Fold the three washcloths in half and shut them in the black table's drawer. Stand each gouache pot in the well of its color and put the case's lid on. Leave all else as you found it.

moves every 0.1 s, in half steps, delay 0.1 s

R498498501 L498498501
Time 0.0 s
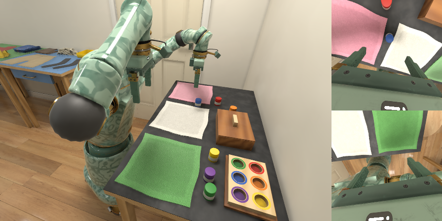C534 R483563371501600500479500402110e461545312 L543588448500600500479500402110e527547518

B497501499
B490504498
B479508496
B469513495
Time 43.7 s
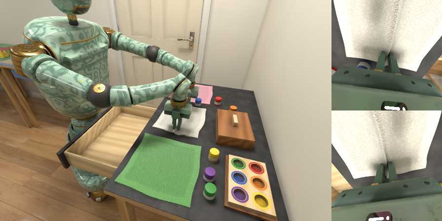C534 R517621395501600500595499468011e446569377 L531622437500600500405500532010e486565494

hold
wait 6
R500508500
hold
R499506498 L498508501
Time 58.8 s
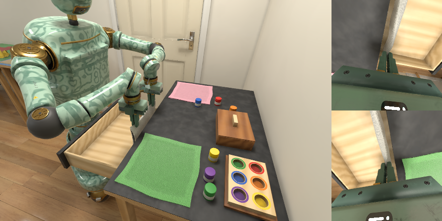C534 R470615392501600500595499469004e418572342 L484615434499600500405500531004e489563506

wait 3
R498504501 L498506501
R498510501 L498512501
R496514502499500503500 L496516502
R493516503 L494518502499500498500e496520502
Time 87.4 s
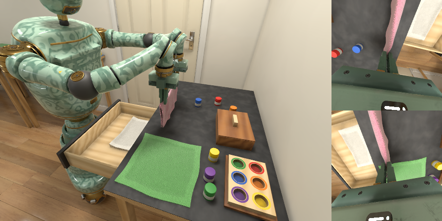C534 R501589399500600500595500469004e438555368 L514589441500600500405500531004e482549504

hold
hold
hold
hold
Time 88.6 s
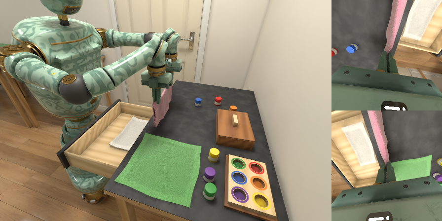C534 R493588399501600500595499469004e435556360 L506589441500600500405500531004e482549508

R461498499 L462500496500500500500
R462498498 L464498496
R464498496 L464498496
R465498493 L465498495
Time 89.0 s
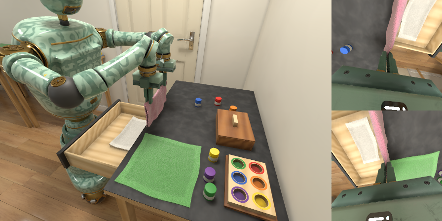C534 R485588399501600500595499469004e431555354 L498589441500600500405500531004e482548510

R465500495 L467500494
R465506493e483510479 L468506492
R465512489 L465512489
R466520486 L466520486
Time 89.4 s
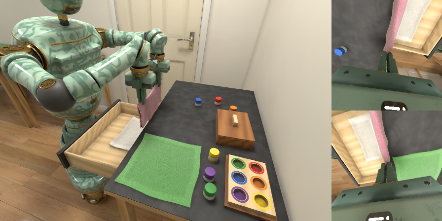C534 R476589397500600500595500469004e425556348 L490590439500600500405500531004e482548510

R469524487 L468524485
R471528488 L470530486
R474530489 L474532489
R482532492 L482532492
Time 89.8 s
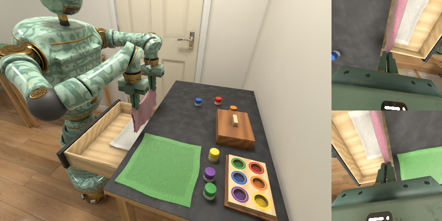C534 R470595394500600500595500469004e421561343 L484596436500600501405500531004e482551507

R487532495 L488532496
R493532499 L491532499e496532502
R494534500 L493534499
R494536500 L495536498
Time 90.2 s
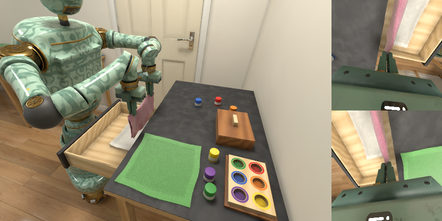C534 R468602393500600500595500469004e418566343 L482603435500600501405500531004e481557507

R493538499e489536505 L496538500499500498500
R496534500 L496534502
R496530502 L496530502
R498524501 L498526501
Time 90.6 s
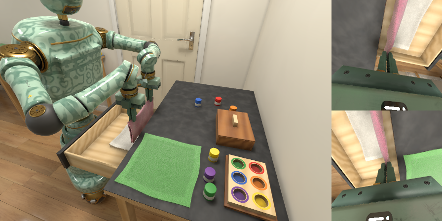C534 R467610393500600500595500469004e416572344 L481610435500600500405500531004e480562507

R498520501 L500520500
hold
R498502501 L498502501
hold
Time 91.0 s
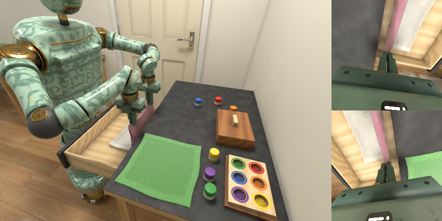C534 R467613393500600500595500469004e415574344 L481614435500600500405500531004e480564507

hold
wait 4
R496504502 L496502502
R493508503 L493506503
R488512503500498500500 L488512503
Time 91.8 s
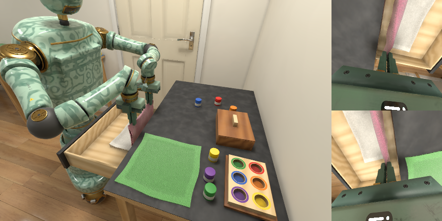C534 R467614393500600500595500469004e415575344 L481615435500600500405500531004e480565508

R484514504 L486514504
R483516505 L484514504
R483514505 L483514507
R484514504499500498500 L483514507499500498500
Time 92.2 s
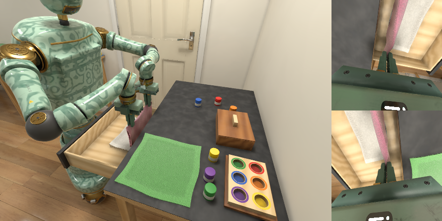C534 R464617394500600500595500470004e413577344 L478617436500600500405500531004e480566508

R483514505498500496500 L483514505498500496500
R483514505498500496500 L483514505498500496500
R483512505498500496500 L483512505498500496500
R483512507498500496500 L483512505498500496500
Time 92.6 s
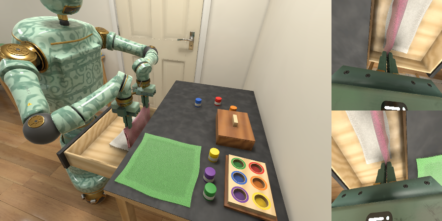C534 R461620395502600499595497470004e410580343 L474621437503600499405503531004e479569510

R483512507498500496500 L483514505498500496500
R483514505500500494500 L483514507498500494500
R483514505500500494500e482522499 L483514505498498494500
R483514505498500494500 L484514504498498494500
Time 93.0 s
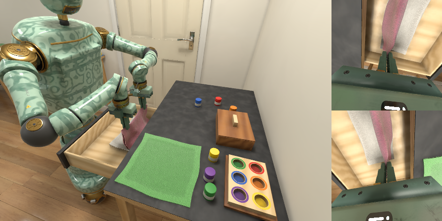C534 R458623396505600498595494469004e408581342 L471624438505600498405506531004e478571511

R483514507498500494500 L484514504498500494500
R484514504498500494500 L483514505498500494500
R483512505498498494500 L483514505498500494500
R483514505498500494500 L484514504500500494500
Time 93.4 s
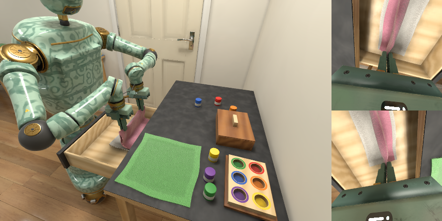C534 R454626397509600497595490469004e405585342 L468627439509600497405510530004e478573512

R484514504498500494500 L485514506500500494500
R484514504498500494500 L483514505498500494500
R483514507500500494500 L483514505498500494500
R483514507500500494500 L483514505498500494500e493518503
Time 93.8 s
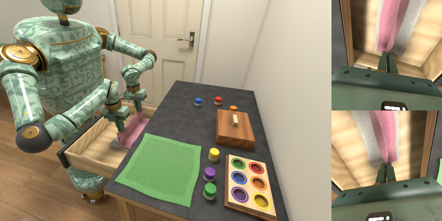C534 R451629398513599496594486470004e402588342 L465630440513599496406514530004e477575512

R484514504498500494500 L484514504498500494500e493518503
R484514504498500494500 L485514506498500494500e493516503
R483514505498500494500 L485514506
R484514504498500494500 L484514504500500494500
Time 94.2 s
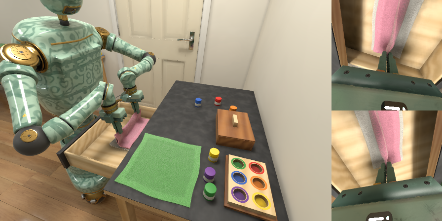C534 R448633399517598495594482470004e399590342 L462633441517598494406518530004e476579513

R485514506498500494500 L484514504500500494500
R485514506498500494500 L483514505498500494500
R483514505498500494500 L484514504498500494500
R483514505500500494500 L485514506498500494500
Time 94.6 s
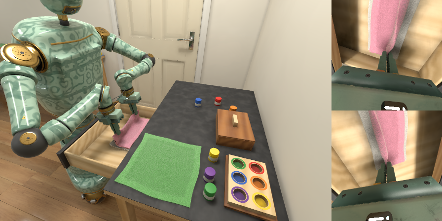C534 R445636400520598493593478470004e396593343 L459636442520598493407521530004e474581513

R484514504500500494500 L484514504498500494500
R484514504498500494500 L484516504498500494500
R485514506498500494500 L484516504498502494500
R485514506498500494500 L485514506498500494500
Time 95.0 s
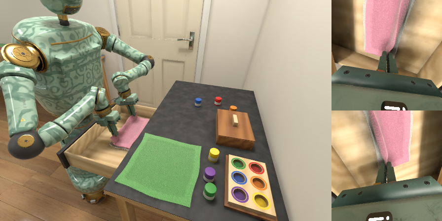C534 R442639401524597492592475470004e392595343 L456640443524597492408525529004e473584513

R484514504498500494500 L485514506500500494500
R486514504498500494500 L484512504500500494500
R489512505 L486510504
R491508504498500496500 L491510504498500496500
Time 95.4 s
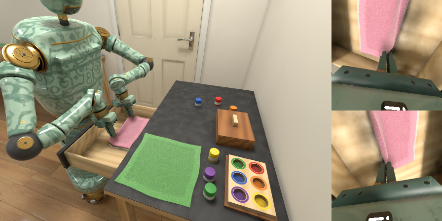C534 R439642402528596491591471471004e389598343 L452643444528596491409529529004e472587513

R493506503 L494508502
L496502502
L498500501
hold
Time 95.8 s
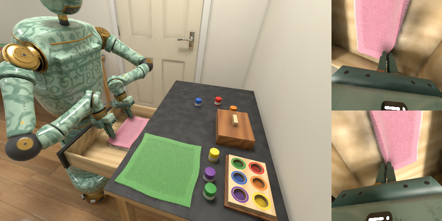C534 R437644402529595490591470471004e387599344 L451644445529595491409530529004e471588513

hold
hold
R500500500500500500520 L500498500500500500520
hold
hold
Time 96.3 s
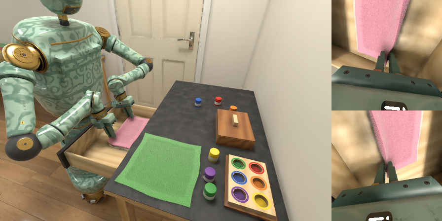C534 R437644402529595490591470471023e387599344 L451644445529595491409530529024e471588513

hold
R498498501 L498500501
R496498502503500501500 L496500502501500502500
R494500502502500506500 L493500503502500506500
R491500504505500511500 L489500505505500511500
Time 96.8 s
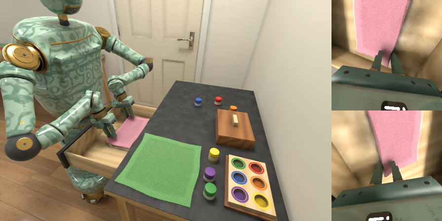C534 R437644403528596491591471471024e387599344 L451645445528596491409529529024e471588513

R487500505504500516500 L487500505504500516500
R483498505505500517500 L484500504504500516500
R483498505505500517500e504500500 L483500505505500517500
R483498505507500517500 L483498505505500517500
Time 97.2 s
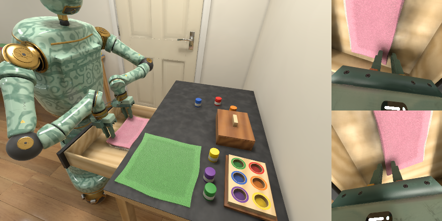C534 R434644404517598495594482470024e389598343 L448645446518598494407519530024e471588513

R481498506507500517500 L483498505505500517500
R483498505505500517500 L481498506507500517500
R484498504505500517500 L483498507507500517500
R491494504504500514500 L491494504504500514500
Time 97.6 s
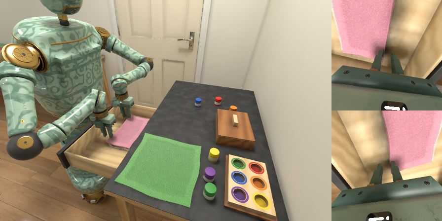C534 R431644405505600499595495469024e390597343 L444644447505600499405505531024e472587513

R496488502502500510500 L496490502503500512500
R500484500503500507500 L500484500504500509500
R502478499503500507500 L502478499503500507500
R504474498503500507500 L504474498502500506500
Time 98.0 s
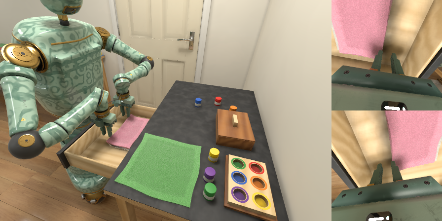C534 R430641405497600502595503469024e394594342 L444641447497600501405496531024e473584513

R506474500500500506500 L504474498500500506500
R506478498 L506476498
R507480497501500502503 L507480497501500502503
R509480496 L509482496
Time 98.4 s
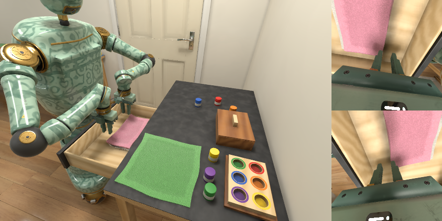C534 R431636404494600502595506469027e397590341 L445636447494600502405493531027e475581513

R509482496500500500500 L509482496
R509482496 L509482496499500498500
R509482496499500498503 L509480496499500498503
R511482495 L511480495
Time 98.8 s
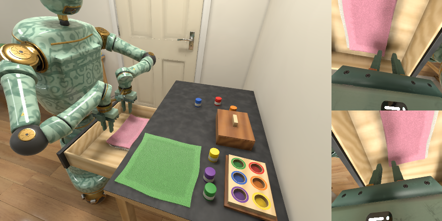C534 R433632404494600502595506469030e399588341 L447633446494600502405494531030e476579513

R511482495 L513482495
R513482495 L513484495
R513484495500500500503 L512484493499500498503e503494497
R514484492499500498500 L512484493e502494495
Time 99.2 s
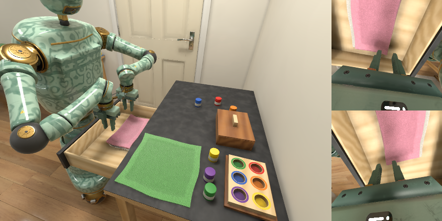C534 R436629402495600502595506469033e401585340 L450630445495600502405494531033e477575512

R514484492 L514484492e503490497
R516484491 L517484493e505488496
R517484493499500498503 L517484493499500498503e505488496
R517486493 L516484491e504490494
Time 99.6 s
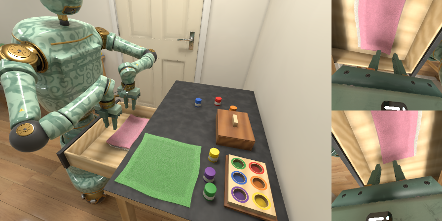C534 R439625400496600502595504469036e403582339 L453626443495600501405495531036e478573511

R518486490 L516484491
R518486490 L518486490
R518486490500500500503 L520488492499500498503
R516488491e501498502 L518488490
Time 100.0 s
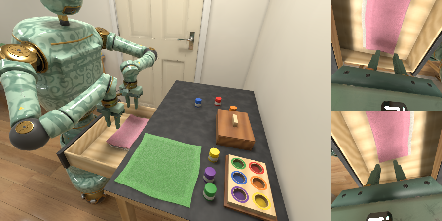C534 R443622399496600501595504469039e405580339 L457623441496600501405496531039e479571510

R514490492499500498500e501500502 L514490492
R512492493 L510492494
R509496496 L509494496
R506498498 L506496498
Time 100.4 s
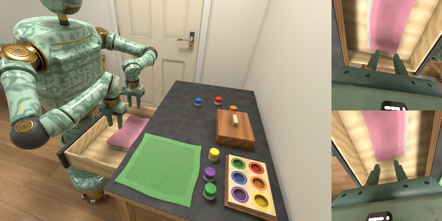C534 R446621397497600501595503469039e405580339 L460621439496600501405496531039e479570509

hold
hold
hold
R512488497500500500504 L512488497501500497504
R526476496499500498509 L526476496501500497509
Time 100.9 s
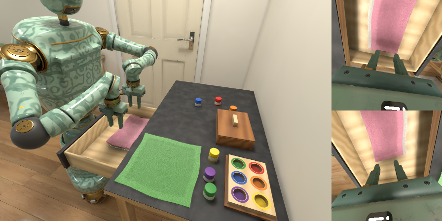C534 R446621397497600501595503469039e405580339 L460621439496600501405496531039e479570509

R543464493 L543464493499500498500
R553460491498500496505 L551460492498500496505
R559460491 L559460491
R561466490498500496500 L559466491500498496500
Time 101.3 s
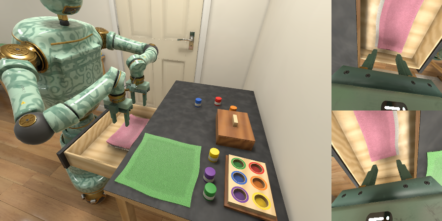C534 R456613395499600500595501469053e412573341 L469614437499600500405499531053e480563509

R562474492e530490520 L562474492e502490495
R562480492e530496524 L562480492499500498500
R562484494 L563486495
R564486493 L565486495
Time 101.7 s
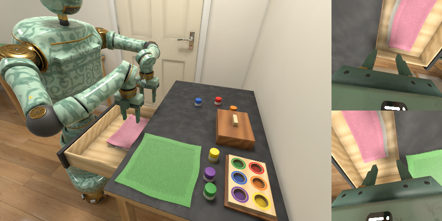C534 R467609394499600500595501469053e417572344 L481609436500600501405500530053e481561508

R567488494 L566486497
R568490496 L568488496
R568490498 L568490496
R570490497 L568490498
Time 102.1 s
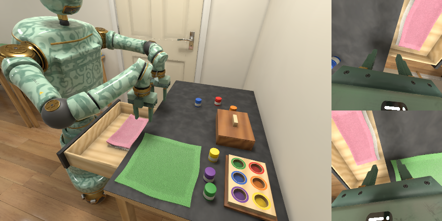C534 R481606392499600500595501469053e424570351 L495607435500600500405500531053e481560505

R573492498e537500554 L571490499
R573494498 L571492499
R566496498 L566494498
R558496500 L558496500501500497500
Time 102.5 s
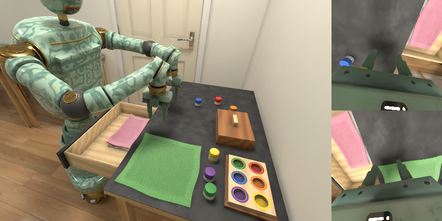C534 R498604392499600500595501469053e435567365 L512605434500600500405500531053e480558497

R546498501 L544498501
R532498500 L533498501
R517500499 L518498501
R506500500
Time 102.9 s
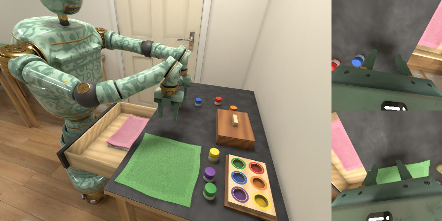C534 R506604392499600500595501469053e438565372 L520605434500600500405500531053e479557493

hold
hold
B500499500
B500493500
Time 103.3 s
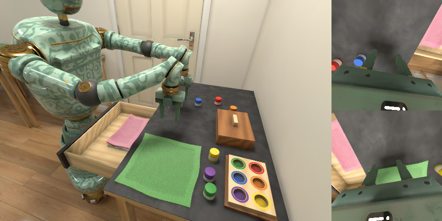C534 R507604391500600500595500469053e439565372 L521604434501600500405501531053e478557492

B500481500
B500466500
B499454500
B499446501
